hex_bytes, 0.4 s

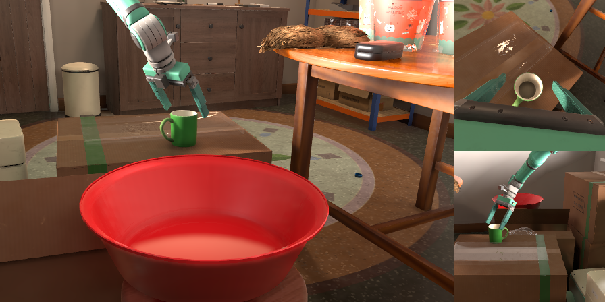R -111 321 1321, 30 82 49, 85 1 -53, 128. Camera 880, 1 32 95, 100 -4 0

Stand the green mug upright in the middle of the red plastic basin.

6F88069788008008003B9
